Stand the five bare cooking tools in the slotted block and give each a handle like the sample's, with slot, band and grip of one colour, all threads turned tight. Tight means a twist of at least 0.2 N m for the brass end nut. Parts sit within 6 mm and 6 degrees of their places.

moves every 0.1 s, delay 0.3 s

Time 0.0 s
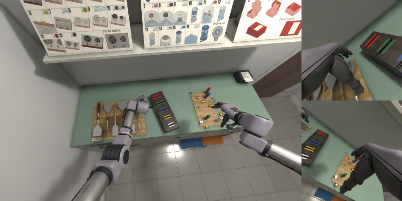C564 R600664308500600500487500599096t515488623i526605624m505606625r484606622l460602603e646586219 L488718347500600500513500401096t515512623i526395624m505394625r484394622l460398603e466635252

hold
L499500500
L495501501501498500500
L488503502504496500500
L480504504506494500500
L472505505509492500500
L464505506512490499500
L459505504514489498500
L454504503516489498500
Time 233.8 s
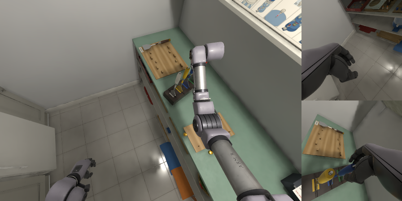C564 R570639379504600502513497599038t515520625i523574625m505573625r489540566l473537559e558620279 L416695233503598479507479402026t515474624i522432626m505432626r489460566l473462559e414623140

R500487500
R500494500
hold
hold
hold
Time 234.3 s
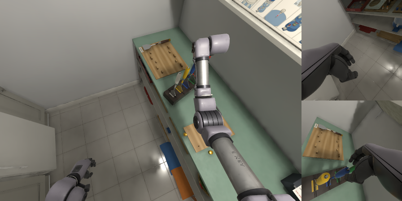C564 R570630380504600502513497599038t515520625i523574625m505573625r489540566l473537559e558616281 L416695233503598479507479402026t515474624i522432626m505432626r489460566l473462559e414623140

B503504500
B509515502
B516527504
B521535505
B521534504
B514524503
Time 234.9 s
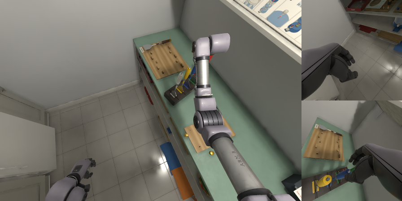C564 R567629384504600502513497599038t515520625i523574625m505573625r489540566l473537559e556615285 L413695236503598479507479403026t515474624i522432626m505432626r489460566l473462559e412622143

hold
hold
hold
hold
hold
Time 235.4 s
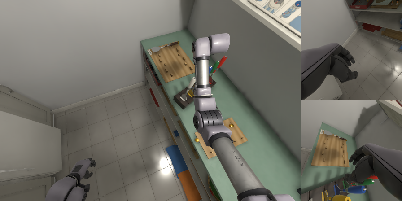C563 R568628384504600502512497599038t515520625i523574625m505573625r489540566l473537559e557613286 L414693236503598479507479403026t515474624i522432626m505432626r489460566l473462559e413620144

hold
R504494495502499500500m500501500
R510486488504499499500
R519477478507498498500
R525472470508495497500
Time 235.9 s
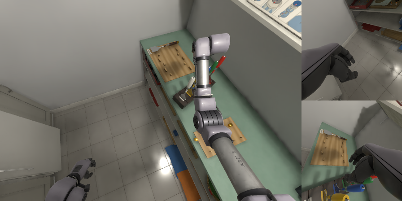C563 R568627384504600503512497599038t515520625i523574625m505573625r489540566l473537559e556613286 L414693237503598479507479403026t515474624i522432626m505432626r489460566l473462559e413620144

R530482464506490496500
R532498463503486496500
R534519462499481495500
R534534462495478494500
R534542462493476494500
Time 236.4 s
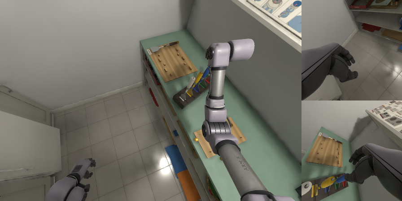C563 R580617371508599515501485599039t515520625i523574625m505574626r489540566l473537559e567622279 L414693237503598479507479403026t515474624i522432626m505432626r489460566l473462559e413620144

R533542463492475494500
R534543462492475494500
R534544462493475494500
R534543462493475495500
R533543463493476495500
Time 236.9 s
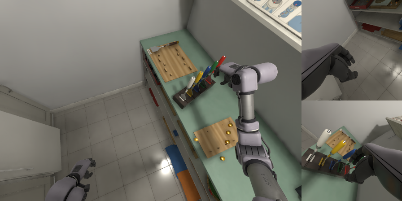C563 R597635351515598510460496592039t515520625i523574625m505574626r489540566l473537559e600628256 L414693237503598479507479403026t515474624i522432626m505432626r489460566l473462559e412620144

R534543463493478496500
R534543464494482497500
R536544464495486500500
R536543466496491504500
R538544467497497507500
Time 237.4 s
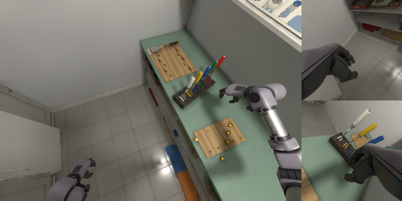C563 R615658331521598506426512566039t515520625i523574625m505574626r489540566l473537559e625616235 L414693237503598479507479403026t515474624i522432626m505432626r489460566l473462559e412620144

R537543468498501509500
R536542469498503510500
R534539472498504510500
R525530479498504508500
R515519487499502505500
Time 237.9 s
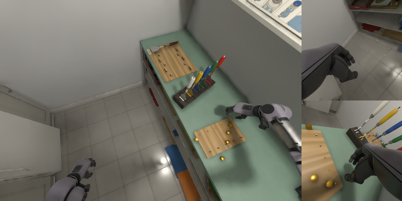C563 R634681313511599502419507559039t515520625i523574625m505574626r489540566l473537559e633607225 L414693236503598479507479403026t515474624i522432626m505432626r489460566l473462559e413620144

R507509494
hold
R501500500
hold
hold
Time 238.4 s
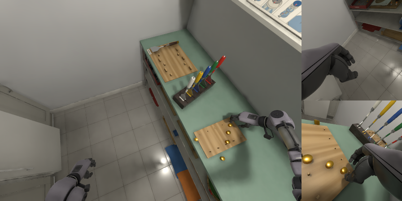C563 R643693305500600500421500562039t515520625i523574625m505574626r489540566l473537559e630611228 L414693236503598479507479403026t515474624i522432626m505432626r489460566l473462559e413620144

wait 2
R499505500
R498511501
R496518501
R496521501t500503500i500499500m500498500
R497519501t500506500i500496500m500495500
R499516501m500495500
